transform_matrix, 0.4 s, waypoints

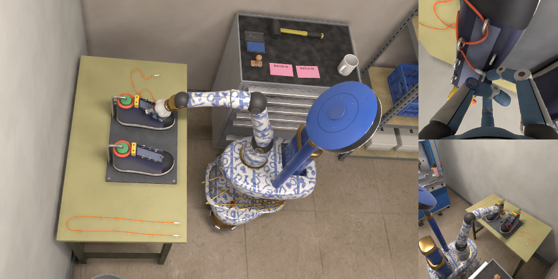R 625 -85 139, 52 -15 -84, 15 99 -8, 12, tips 0 28 100, 7 2 134, -7 2 134. Base. Camera 627 930 1962, -14 -44 -89, -99 -2 17
matrix: -0.842 0.153 0.517 0.625 0.088 0.985 -0.148 -0.085 -0.532 -0.079 -0.843 0.139; gripper: 0.012; thumb: 0.000 0.028 0.100; index: 0.007 0.002 0.134; middle: -0.007 0.002 0.134
base: 0.000 0.000 0.000

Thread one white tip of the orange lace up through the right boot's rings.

matrix: -0.844 0.150 0.515 0.622 0.084 0.985 -0.149 -0.069 -0.529 -0.083 -0.844 0.143; gripper: 0.000; index: -0.003 -0.001 0.128; middle: 0.004 -0.001 0.127
base: 0.000 0.000 -0.001
